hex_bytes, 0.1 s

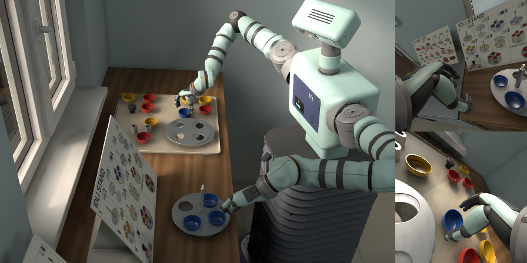R -7 1022 1602, 0 100 1, -76 0 65, 66, tips 13 0 105, 17 79 106, 3 79 105. L 142 866 855, -20 93 31, 87 2 50, 27, tips 14 -12 90, 13 -66 91, 5 -36 62. Base. Camera 1070, 3 58 81, 100 -5 0

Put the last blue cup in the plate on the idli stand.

8018058508008008003667FF8268008007E48007F67D57FF800800800800800800AAD800800800800800800800800800800800800
